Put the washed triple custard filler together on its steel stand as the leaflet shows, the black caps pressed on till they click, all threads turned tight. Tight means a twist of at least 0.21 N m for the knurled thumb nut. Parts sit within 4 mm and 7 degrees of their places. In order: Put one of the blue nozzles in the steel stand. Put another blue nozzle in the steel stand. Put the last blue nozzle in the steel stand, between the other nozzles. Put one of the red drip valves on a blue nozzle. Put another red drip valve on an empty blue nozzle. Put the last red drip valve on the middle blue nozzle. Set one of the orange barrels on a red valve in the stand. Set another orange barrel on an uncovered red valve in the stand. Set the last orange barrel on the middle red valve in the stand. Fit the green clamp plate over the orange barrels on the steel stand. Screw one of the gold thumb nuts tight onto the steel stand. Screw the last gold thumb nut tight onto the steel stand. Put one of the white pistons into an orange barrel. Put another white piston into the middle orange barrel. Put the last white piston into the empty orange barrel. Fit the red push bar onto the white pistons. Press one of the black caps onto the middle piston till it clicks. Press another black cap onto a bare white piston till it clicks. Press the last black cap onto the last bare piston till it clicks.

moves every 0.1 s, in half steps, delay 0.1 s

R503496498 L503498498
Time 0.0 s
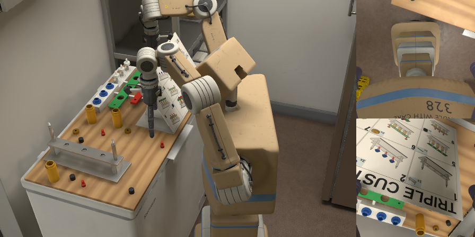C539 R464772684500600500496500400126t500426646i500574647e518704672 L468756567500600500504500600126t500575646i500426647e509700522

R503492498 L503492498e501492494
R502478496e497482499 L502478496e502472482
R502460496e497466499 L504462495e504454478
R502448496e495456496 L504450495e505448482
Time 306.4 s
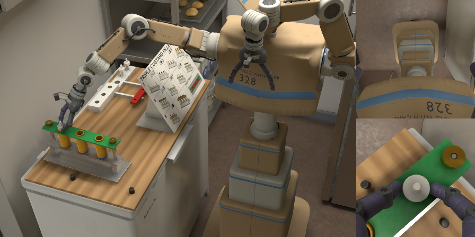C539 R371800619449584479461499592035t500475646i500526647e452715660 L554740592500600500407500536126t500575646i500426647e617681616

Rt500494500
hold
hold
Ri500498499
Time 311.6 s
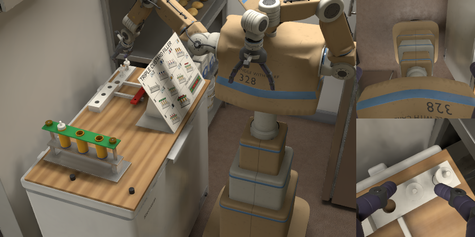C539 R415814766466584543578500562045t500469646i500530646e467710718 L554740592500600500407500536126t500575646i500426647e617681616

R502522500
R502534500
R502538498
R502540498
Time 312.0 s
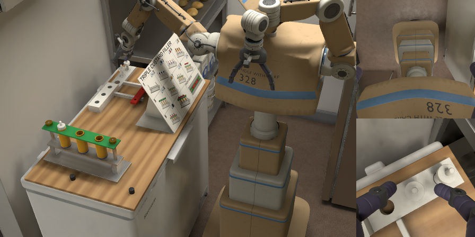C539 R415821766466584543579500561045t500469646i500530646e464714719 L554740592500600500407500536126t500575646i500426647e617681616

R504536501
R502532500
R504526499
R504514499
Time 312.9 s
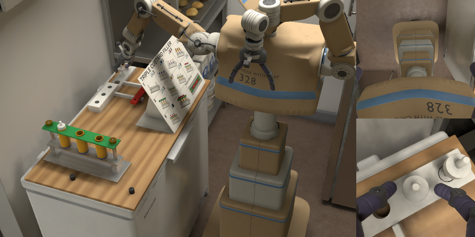C539 R415829766466584543579500561043t500470646i500530646e461721719 L554740592500600500407500536126t500575646i500426647e617681616

Rt500505500
Rt500505500i500496500
Rt500505500i500496500
Rt500505500i500496500
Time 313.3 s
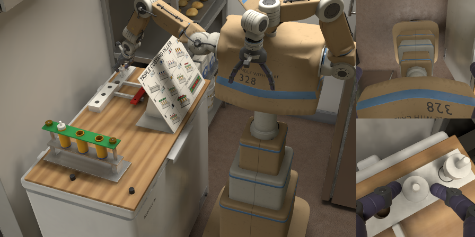C539 R415829766466584543579500561031t500477646i500524646e461721719 L554740592500600500407500536126t500575646i500426647e617681616

Rt500505500i500496500
Rt500502499i500497499
Rt500507498i500489497
Rt500511496i500482494
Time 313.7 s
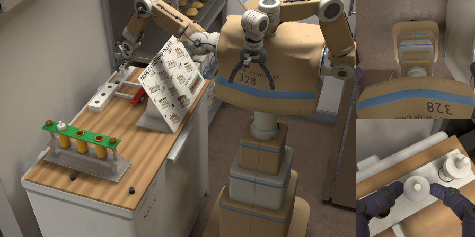C539 R415829766466584543579500561028t500479646i500523646e461721719 L554740592500600500407500536126t500575646i500426647e617681616

Rt500513495i500481493
Rt500514495i500480493
hold
hold
R502478500e509488504
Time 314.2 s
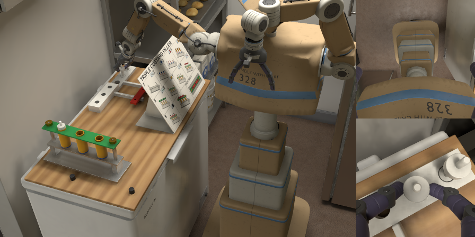C539 R415829766466584543579500561026t500479646i500522646e461721719 L554740592500600500407500536126t500575646i500426647e617681616

R502458500
R500442492500496500500
R493442476498492500500
R480448449498484500500
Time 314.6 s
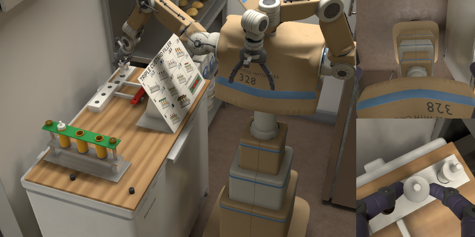C539 R414820764465584542577500564026t500479646i500522646e465713718 L554740592500600500407500536126t500575646i500426647e617681616

R468458423500476500500
R463468408500470500500
R462472402500468500500
R466472403500468500500e502482480
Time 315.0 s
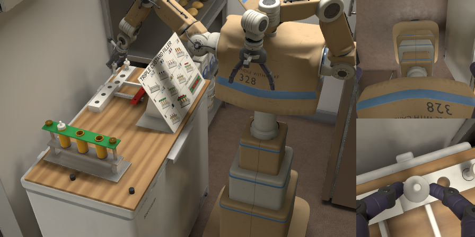C539 R406813746458584535563500577026t500479646i500522646e466706713 L554740592500600500407500536126t500575646i500426647e617681616

R469472399500468500500
R471472399498468502500
R473472400498468502500
R475470398498468500500
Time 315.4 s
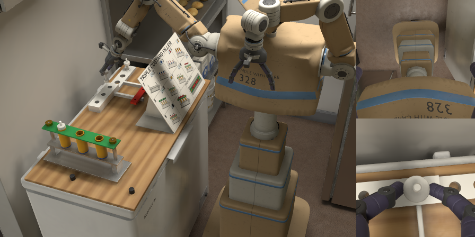C539 R399807724451584524544500590026t500479646i500522646e466702708 L554740592500600500407500536126t500575646i500426647e617681616

R481472400500468500500
R483472398500468500500
R484470394498466500500
R488472397498468500500
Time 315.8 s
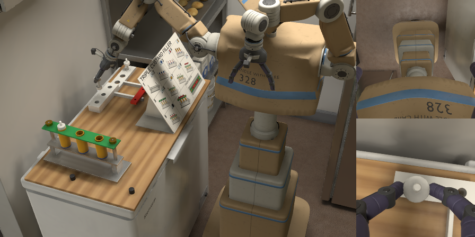C539 R394802702447584512522500598026t500479646i500522646e466699702 L554740592500600500407500536126t500575646i500426647e617681616

R491472398498468502500
R493470398500468502500
R496470397500468500500e494500489
R499472393498466500500e490508500
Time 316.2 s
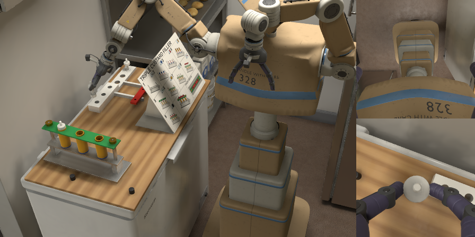C539 R392797679445584500499499600026t500480646i500522646e466697698 L554740592500600500407500536126t500575646i500426647e617681616

R502472396498468500500e486516507
R504470397498468502500e485512495
R506470395498468500500e486506479
R508470397500468500500
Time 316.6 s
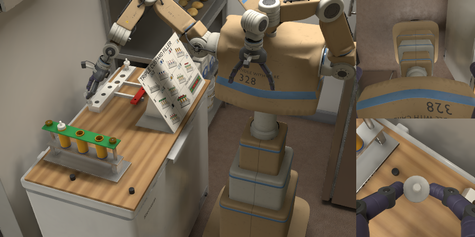C539 R392791657447584487476500597026t500480646i500522646e464698696 L554740592500600500407500536126t500575646i500426647e617681616

R512472396500468500500
R515472395498468502500e483510474
R519472396498468502500e481514473
R520472398498468500500
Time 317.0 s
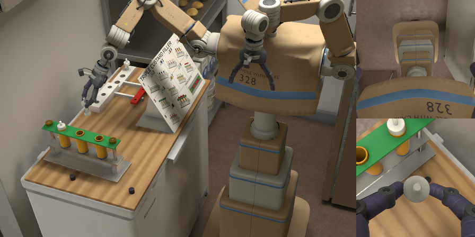C539 R395786634451584475454500589026t500480646i500522646e461699689 L554740592500600500407500536126t500575646i500426647e617681616

R518472406500470500500
R517476424498476500500
R514482446498484500500e491506476
R510490473498492502500e492508490
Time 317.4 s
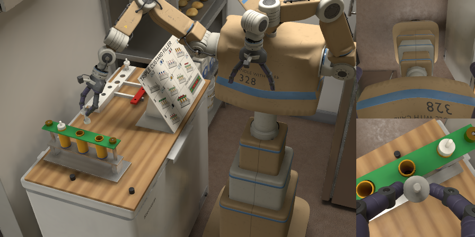C539 R398782618457584467440500580026t500480646i500522646e460699682 L554740592500600500407500536126t500575646i500426647e617680616

Re495508497
hold
hold
R502496500500500500500
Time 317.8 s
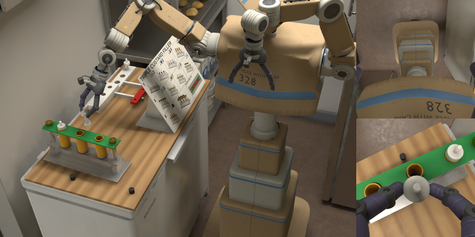C539 R398782617457583466439500579026t500480646i500522646e460700682 L554740592500600500407500536126t500575646i500426647e617681616

hold
R498496498
R490500490
R480504481502500500500
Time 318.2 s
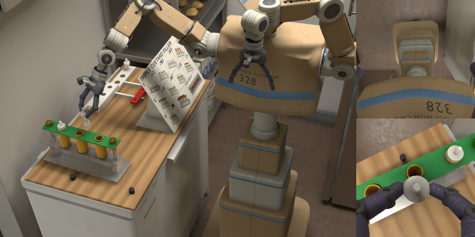C539 R397782616457584466439500579026t500480646i500522646e459700680 L554740592500600500407500536126t500575646i500426647e617681616

R471506473
R473508476502500502500
R481512484
R492508492
